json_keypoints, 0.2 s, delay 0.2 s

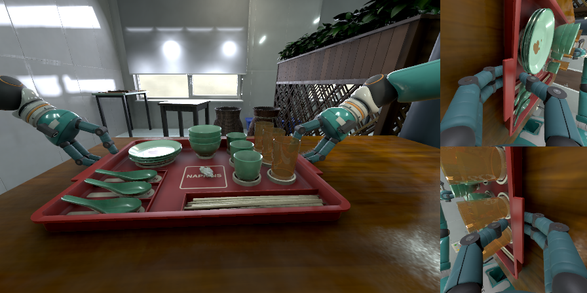R 594 -201 788, -5 75 -66, 3 -65 -76, 20, tips 0 -18 145, 12 20 147, -12 19 147. L 582 285 788, 5 -77 -64, 3 -64 77, 20, tips 0 18 146, 12 -19 147, -12 -20 146. Base. Head 0 21. Camera 190 0 957, 94 0 -35, 0 -100 0
{"right": {"points": [599.5, -291.2, 866.9, 593.3, -187.6, 803.4, 594.6, -213.8, 773.2], "thumb": [0.0, -17.9, 145.5], "index": [11.5, 19.8, 146.8], "middle": [-11.5, 18.6, 147.2]}, "left": {"points": [576.1, 377.2, 864.8, 582.1, 272.1, 803.8, 581.0, 297.7, 772.9], "thumb": [0.0, 17.8, 145.6], "index": [11.5, -19.4, 146.6], "middle": [-11.5, -19.6, 146.4]}, "base": [0.0, 0.0, 0.000], "head": [-0.002, 0.359]}

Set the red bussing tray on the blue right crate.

{"right": {"points": [599.5, -288.7, 866.5, 593.5, -187.2, 800.6, 594.6, -209.1, 775.2], "thumb": [0.0, -10.1, 145.5], "index": [11.5, 21.3, 146.7], "middle": [-11.5, 18.9, 146.1]}, "left": {"points": [576.0, 375.0, 864.6, 582.0, 272.1, 801.0, 581.1, 293.2, 775.3], "thumb": [0.0, 10.0, 145.6], "index": [11.5, -19.9, 146.8], "middle": [-11.5, -20.0, 146.5]}, "base": [0.0, -0.1, 0.000], "head": [-0.003, 0.359]}
